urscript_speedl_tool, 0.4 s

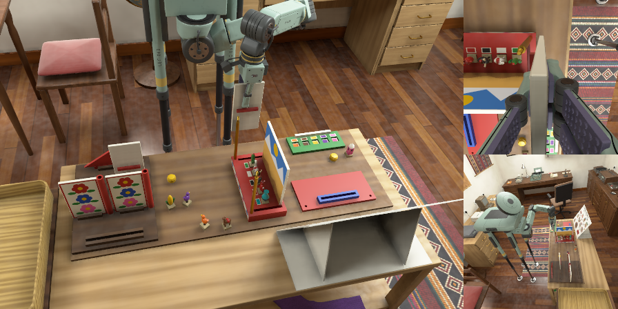R 75 770 933, -6 100 -1, -22 0 98, 7. Base. Camera 1782, 3 74 68, 100 -5 0

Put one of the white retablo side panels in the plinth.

speedl(in_tool([-0.055, -0.012, 0.178, 0.00, 0.00, 0.00]), a=5)
rq_move(255)
set_base([0.000, 0.000, 0.000])
